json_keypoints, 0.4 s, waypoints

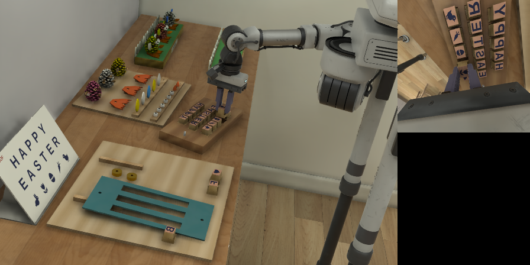R 531 -266 872, 0 0 -100, 95 -32 0, 20. Base. Camera 466 1363 1661, 7 -88 -48, -98 -15 13
{"arm": {"points": [531.0, -266.3, 992.1, 511.9, -259.6, 872.2, 549.6, -272.2, 872.0]}, "base": [0.0, 0.0, 0.000]}

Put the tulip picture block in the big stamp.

{"arm": {"points": [531.4, -265.8, 986.5, 517.1, -260.9, 866.6, 545.3, -270.4, 866.5]}, "base": [0.0, -0.1, 0.000]}
